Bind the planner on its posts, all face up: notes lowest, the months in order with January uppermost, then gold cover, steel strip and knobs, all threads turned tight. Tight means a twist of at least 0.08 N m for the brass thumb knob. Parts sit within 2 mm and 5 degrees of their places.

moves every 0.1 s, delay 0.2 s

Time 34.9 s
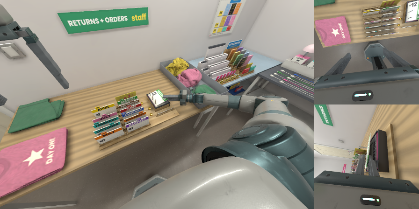C548 R511646397405520523522597506012e627592327 L418550303500600500588500547128e358504247

R509497485
R516496475
R521494468501500500503
R519490466503497499500
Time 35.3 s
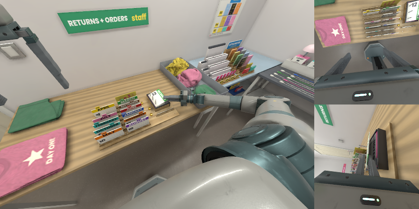C548 R513646394405520523522597505012e628592326 L418550303500600500588500547128e358504247

R514484469506494498504
R505476477511489496500
R497471484514486495504
R493467488517483495500
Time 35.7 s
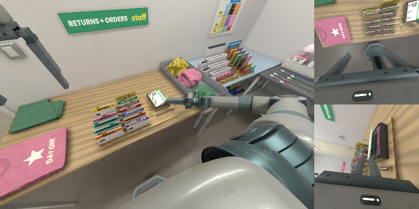C548 R518643385404521520523597510019e635586321 L418550303500600500588500547128e358504247

R491467489518482495500
R488470488518482494500
R484474486518482494500
R478480483518483494500
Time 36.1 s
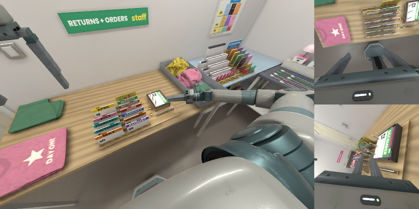C548 R516633381403524507525592532023e636578323 L418550303500600500588500547128e358504247

R474485480518482494503
R471490479518482494500
R470491478519482494500
R469492478519483494500
